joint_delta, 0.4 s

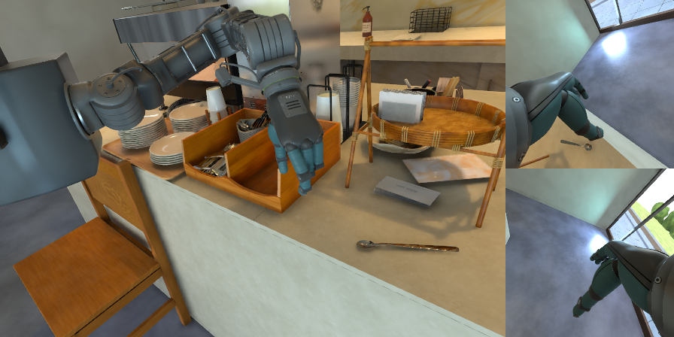R joints 123 12 -102 93 -94 78 -98, 526 67 1180, 0 0 -100, 100 0 0, 96, tips 15 -12 123, 21 106 124, 4 106 125, -13 107 122. L joints 54 116 -47 120 103 -55 8, 406 498 1121, -2 0 -100, -100 6 2, 46, tips 15 -2 124, 15 -83 117, 6 -44 75, -10 -40 66. Torso joints 345. Base. Camera 796 328 1396, -84 23 -50, 34 93 -14

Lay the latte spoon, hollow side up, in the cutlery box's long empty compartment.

L497408465302568454246475t501480483i502514491m501499501r500500500 B500500500
